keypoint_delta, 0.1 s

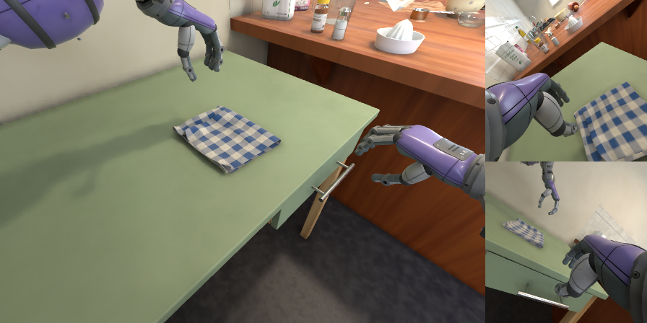R 246 302 289, -30 83 48, -43 -56 70, 43, tips 15 18 124, 21 76 125, 4 76 125, -12 77 122. L -84 200 473, 3 100 3, -69 4 -72, 45, tips 15 -17 124, 21 -77 125, 4 -77 125, -13 -78 122. Base. Head 6 46. Camera 1148, 0 72 70, 100 0 0

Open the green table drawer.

R519529502479489513479487496t500502500i500498500m500498500r500499500 L500500500497500497503500503t500500500i500501500m500501500r500500500 E499500
